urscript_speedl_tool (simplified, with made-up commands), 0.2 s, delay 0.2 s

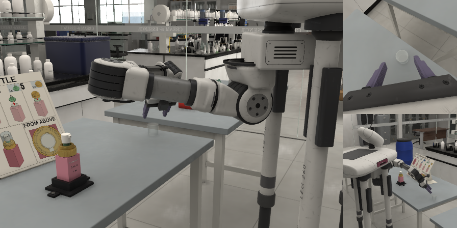R -62 335 1309, -25 77 59, 93 2 38, 69. Base. Camera 428, 0 25 97, 100 0 0

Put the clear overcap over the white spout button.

speedl(in_tool([0.001, 0.000, 0.023, 0.00, 0.00, 0.00]), a=5)
rq_move(95)
set_base([0.000, 0.000, 0.00])
